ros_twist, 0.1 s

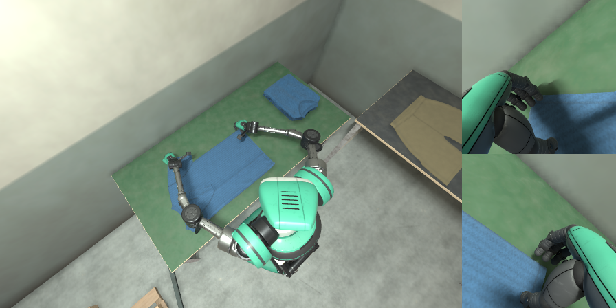R 642 -248 41, 7 -1 -100, 100 0 7, 55, tips 15 11 125, 21 82 126, 4 80 125, -12 82 122, -27 82 111. L 757 224 40, 6 2 -100, -100 1 -6, 58, tips 15 -10 125, 21 -83 125, 4 -83 125, -13 -83 122, -27 -83 110. Base. Camera 57 259 1366, 34 -24 -91, -65 -76 -4

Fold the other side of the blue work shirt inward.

right_twist: {linear: {x: -0.003, y: -0.004, z: -0.004}, angular: {x: 0.00, y: 0.00, z: 0.00}}
right_gripper: {position: 0.050}
right_thumb: {thumb_x: 0.000, thumb_y: 0.020, thumb_z: 0.000}
right_index: {index_x: 0.000, index_y: -0.014, index_z: 0.000}
right_middle: {middle_x: 0.000, middle_y: -0.015, middle_z: 0.000}
right_ring: {ring_x: 0.000, ring_y: 0.000, ring_z: 0.000}
right_little: {little_x: -0.001, little_y: -0.017, little_z: 0.001}
left_twist: {linear: {x: 0.000, y: 0.000, z: 0.000}, angular: {x: 0.00, y: 0.00, z: 0.00}}
left_gripper: {position: 0.051}
left_thumb: {thumb_x: -0.004, thumb_y: -0.016, thumb_z: -0.004}
left_index: {index_x: 0.000, index_y: 0.010, index_z: -0.005}
left_middle: {middle_x: 0.000, middle_y: 0.000, middle_z: 0.000}
left_ring: {ring_x: 0.000, ring_y: 0.000, ring_z: 0.000}
left_little: {little_x: 0.000, little_y: 0.000, little_z: 0.000}
cmd_vel: {linear: {x: 0.000, y: 0.000}, angular: {z: 0.00}}
